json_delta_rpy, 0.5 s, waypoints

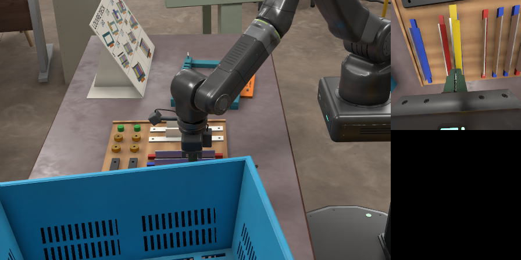R 554 371 118, 1 0 -100, -2 -100 0, 2. Base. Camera 516 1531 951, 2 -85 -53, -100 -1 -2

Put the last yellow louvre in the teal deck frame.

{"arm": {"position": {"x": -18.5, "y": -202.1, "z": 1.0}, "rotation": {"roll": -0.4, "pitch": -0.5, "yaw": -2.0}, "grip": 0.00}, "base": {"forward": -0.2, "left": 0.0, "turn_left": 0.0}}
